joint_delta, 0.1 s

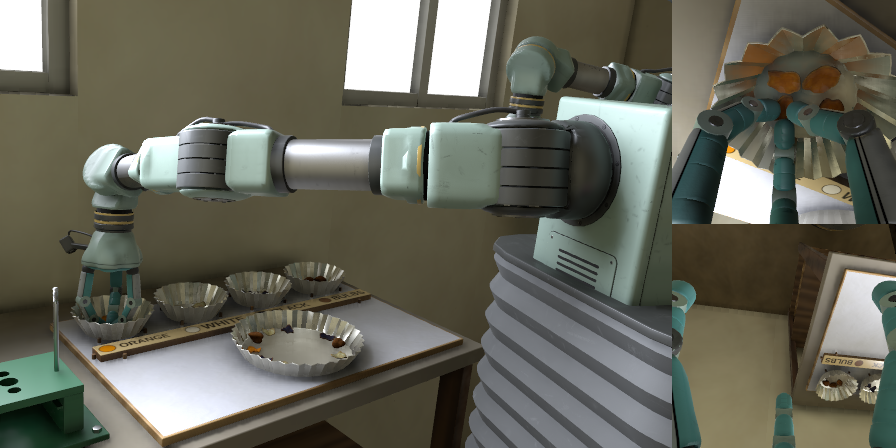R joints 103 23 -84 104 -117 121 132, 448 -64 259, 0 0 -100, 0 100 0, 142, tips 0 -82 147, 71 41 147, -71 41 147. L joints 80 59 -97 41 -115 98 -58, 470 636 32, -12 3 -99, 98 -17 -12, 7, tips 0 11 145, 12 -6 146, -9 -5 145. Torso joints 346. Base. Camera -560 646 468, 91 -33 -24, -32 -94 9

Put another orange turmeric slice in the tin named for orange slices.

L500499500500500501500493t500498499i494502497m504502498 B500500500
